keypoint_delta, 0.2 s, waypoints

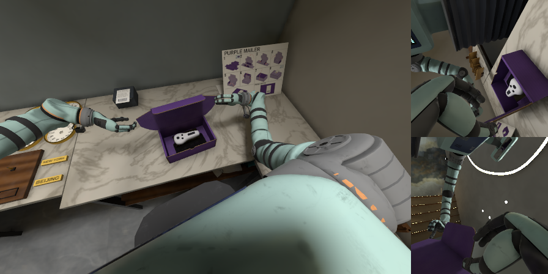R 61 441 450, -97 25 6, -25 -84 -49, 30, tips 13 18 105, 17 60 105, 3 60 105. L -299 449 337, 50 57 65, -80 1 60, 35, tips 13 -16 104, 18 -63 105, 3 -64 105. Base. Head -26 57. Camera 665, 1 86 52, 100 -2 0

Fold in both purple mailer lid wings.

R504494501508514511500508507t500500500i500500499m500499499 L501500501504500496497500502t500500500i500500500m500500500 B500500500 E500500
